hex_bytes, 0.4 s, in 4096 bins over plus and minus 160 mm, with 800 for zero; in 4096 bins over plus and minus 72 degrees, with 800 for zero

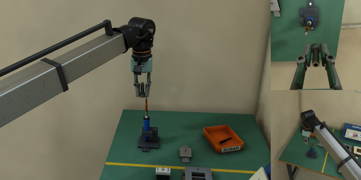R 13 468 985, 0 100 0, -99 0 13, 19. Camera 1459, -1 42 91, 100 3 0

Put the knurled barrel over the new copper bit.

94378B7497FD80F758FFF
